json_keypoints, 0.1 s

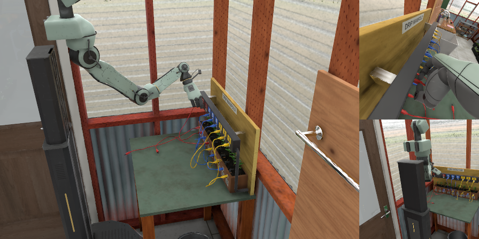R 714 192 263, 31 10 -95, 0 -99 -10, 4, tips 19 39 128, 24 71 132, 8 54 76, -14 52 68. Base. Camera 229 -1622 1121, 17 88 -45, 98 -20 -2
{"arm": {"points": [677.5, 179.7, 376.7, 714.4, 203.7, 264.4, 714.4, 179.7, 261.9], "thumb": [18.6, 39.3, 128.4], "index": [24.3, 70.8, 132.2], "middle": [8.4, 54.2, 76.1], "ring": [-14.3, 52.2, 67.5]}, "base": [0.0, 0.0, 0.000]}

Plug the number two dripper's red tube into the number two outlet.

{"arm": {"points": [670.4, 178.2, 382.8, 705.5, 209.6, 270.9, 706.5, 173.0, 267.0], "thumb": [21.6, 29.3, 129.4], "index": [23.3, 79.8, 130.2], "middle": [8.4, 52.2, 85.1], "ring": [-14.3, 51.2, 73.5]}, "base": [0.1, 0.0, 0.000]}
